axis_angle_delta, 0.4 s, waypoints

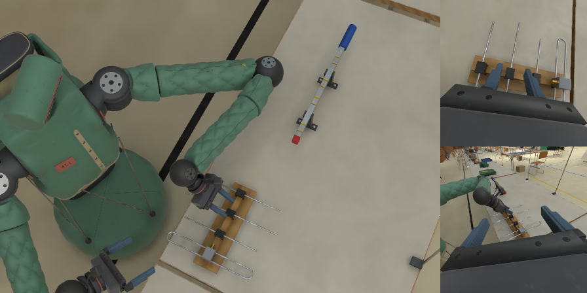R 627 -55 356, 10 96 -28, 98 -5 17, 110. L 622 261 113, 63 24 -74, 35 -93 0, 45. Camera 1120 -39 1872, -35 22 -91, 67 74 -8

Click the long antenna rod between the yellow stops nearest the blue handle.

right position: 0.0 0.0 0.0; rotation: 0.82 -0.56 -0.09 0.1
left position: 0.6 0.4 -5.1
